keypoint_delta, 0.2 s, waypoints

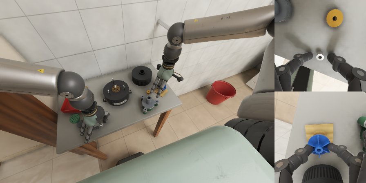R 154 496 426, 0 100 0, -66 0 -75, 28, tips 0 -24 145, 23 84 142, 0 22 147, -23 84 143. L -188 538 200, 0 100 -1, 69 0 73, 27, tips 0 23 145, 23 -91 138, 0 -22 146, -23 -94 136. Base. Camera 557, 0 79 61, 100 0 0

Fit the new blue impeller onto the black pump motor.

R500477500489500489509500512t500518493i500495502m500471487r500504496 L500500500503500503497500496t500501500i500490492m500500500r500495496 B500500500
